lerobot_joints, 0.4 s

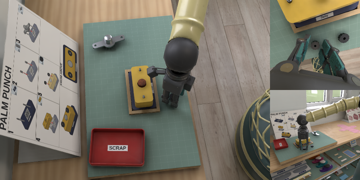R joints 114 20 68 102 -70 -73 -78, 690 71 57, 0 0 -100, -47 -88 0, 36. Torso joints 458. Camera 791 510 964, 2 -45 -89, -100 1 -3
{"j1.pos": 114.1, "j2.pos": 19.7, "j3.pos": 67.6, "j4.pos": 101.8, "j5.pos": -69.9, "j6.pos": -72.9, "j7.pos": -77.6, "grip.pos": 32, "t1.pos": 457.9}

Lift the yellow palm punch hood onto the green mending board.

{"j1.pos": 117.6, "j2.pos": 20.1, "j3.pos": 69.7, "j4.pos": 98.4, "j5.pos": -65.1, "j6.pos": -77.5, "j7.pos": -74.8, "grip.pos": 67, "t1.pos": 456.2}
